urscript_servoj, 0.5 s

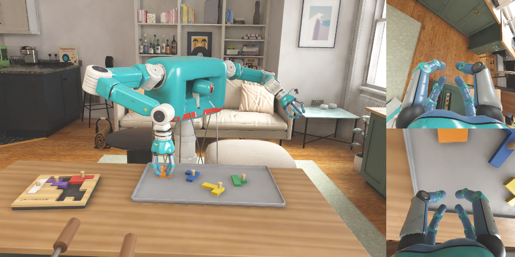R joints 46 91 -60 108 88 -70 25, 406 -490 79, 0 -1 -100, 100 8 0, 29, tips 0 -21 123, 21 0 123, 0 21 123, -21 0 123. L joints 27 77 -32 133 -151 74 84, 497 371 178, 74 16 -65, 60 27 75, 30, tips 0 22 123, 22 0 123, 0 -21 123, -21 0 123. Torso joints 414. Base. Camera 1205 -1142 533, -68 68 -27, 71 71 2
servoj([0.8003, 1.5944, -1.0536, 1.8829, 1.5367, -1.2194, 0.4292]) # right
rq_move(197) # right
set_thumb([0.000, -0.021, 0.123]) # right
set_index([0.021, 0.000, 0.123]) # right
set_middle([0.000, 0.021, 0.123]) # right
set_ring([-0.021, 0.000, 0.123]) # right
servoj([0.4725, 1.3519, -0.5658, 2.3232, -2.6394, 1.2873, 1.4654]) # left
rq_move(195) # left
set_thumb([0.000, 0.022, 0.123]) # left
set_index([0.022, 0.000, 0.123]) # left
set_middle([0.000, -0.021, 0.123]) # left
set_ring([-0.021, 0.000, 0.123]) # left
set_torso([0.414])
set_base([0.000, 0.000, 0.0000])

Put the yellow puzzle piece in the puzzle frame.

servoj([1.0231, 1.1700, -1.0782, 1.5996, 1.4272, -1.4151, 0.2717]) # right
set_index([0.020, 0.000, 0.123]) # right
set_ring([-0.020, 0.000, 0.123]) # right
servoj([0.4723, 1.3531, -0.5652, 2.3239, -2.6391, 1.2867, 1.4651]) # left
set_base([0.000, 0.000, -0.0004])
